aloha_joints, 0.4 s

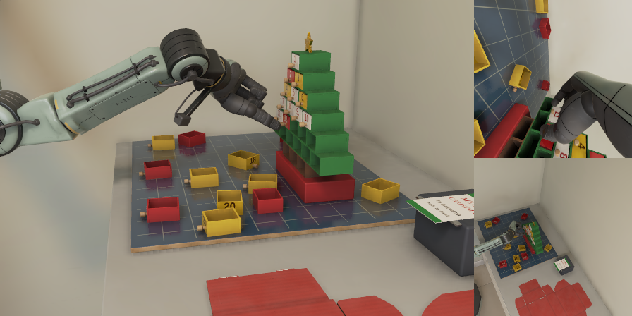R joints 12 20 95 48 -73 -116, 749 10 124, 82 -3 -58, 4 100 0, 30, tips 20 22 149, 20 90 150, 8 52 89, -13 48 80. Torso joints 636. Base. Camera 461 -938 363, 22 93 -31, 97 -23 -1
[0.214, 0.347, 1.663, 0.830, -1.274, -2.019, 0.26, 0.020, 0.022, 0.149, 0.020, 0.090, 0.150, 0.008, 0.052, 0.089, -0.013, 0.048, 0.080, 0.636, 0.000, 0.000, 0.000]

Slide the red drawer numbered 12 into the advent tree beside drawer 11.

[0.216, 0.337, 1.680, 0.831, -1.279, -2.017, 0.24, 0.019, 0.024, 0.149, 0.020, 0.089, 0.150, 0.008, 0.052, 0.089, -0.013, 0.048, 0.079, 0.636, 0.000, 0.000, 0.000]
